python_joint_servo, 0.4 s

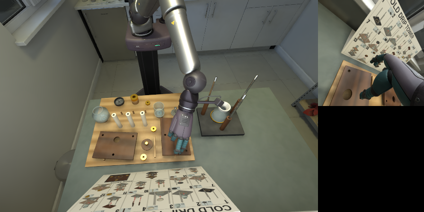R joints -26 59 -11 64 -36 35 59, 733 154 113, 0 -18 -98, 97 -24 4, 91, tips 15 -6 124, 24 100 125, 6 100 125, -10 40 66, -21 39 60. Torso joints 762. Base. Camera 955 91 662, -58 -2 -82, 4 100 -5
arm.servo_j([-0.453, 1.023, -0.196, 1.118, -0.635, 0.610, 1.034])
arm.gripper.move(0.091)
arm.move_thumb(0.015, -0.006, 0.124)
arm.move_index(0.024, 0.100, 0.125)
arm.move_middle(0.006, 0.100, 0.125)
arm.move_ring(-0.010, 0.040, 0.066)
arm.move_little(-0.021, 0.039, 0.060)
torso.move(0.762)
base.move(0.000, 0.000, 0.000)

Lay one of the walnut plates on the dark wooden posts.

arm.servo_j([-0.462, 1.120, -0.219, 1.105, -0.675, 0.540, 1.121])
arm.move_thumb(0.014, -0.006, 0.125)
arm.move_middle(0.005, 0.100, 0.125)
arm.move_little(-0.021, 0.039, 0.059)
